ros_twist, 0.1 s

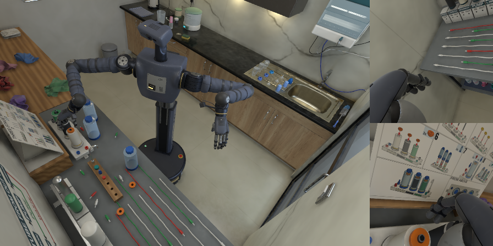R 462 -433 1067, 0 0 -100, 44 -90 1, 56, tips 15 11 125, 24 82 126, 6 81 125, -10 42 60, -21 39 54. L 359 429 1211, 0 0 -100, -94 -34 0, 96, tips 15 12 123, 21 -106 124, 4 -106 125, -13 -107 122, -28 -104 102. Base. Camera 1092 370 2079, -67 -11 -74, -27 96 11

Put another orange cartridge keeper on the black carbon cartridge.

right_twist: {linear: {x: 0.093, y: 0.159, z: 0.025}, angular: {x: -0.01, y: -0.02, z: 0.15}}
right_gripper: {position: 0.056}
right_thumb: {thumb_x: 0.000, thumb_y: 0.000, thumb_z: 0.000}
right_index: {index_x: 0.000, index_y: 0.000, index_z: 0.000}
right_middle: {middle_x: 0.000, middle_y: 0.000, middle_z: 0.000}
right_ring: {ring_x: 0.000, ring_y: 0.000, ring_z: 0.000}
right_little: {little_x: 0.000, little_y: 0.000, little_z: 0.000}
left_twist: {linear: {x: 0.000, y: 0.000, z: 0.000}, angular: {x: 0.00, y: 0.00, z: 0.00}}
left_gripper: {position: 0.096}
left_thumb: {thumb_x: 0.000, thumb_y: 0.000, thumb_z: 0.000}
left_index: {index_x: 0.000, index_y: 0.000, index_z: 0.000}
left_middle: {middle_x: 0.000, middle_y: 0.000, middle_z: 0.000}
left_ring: {ring_x: 0.000, ring_y: 0.000, ring_z: 0.000}
left_little: {little_x: 0.000, little_y: 0.000, little_z: 0.000}
cmd_vel: {linear: {x: 0.000, y: 0.000}, angular: {z: 0.00}}
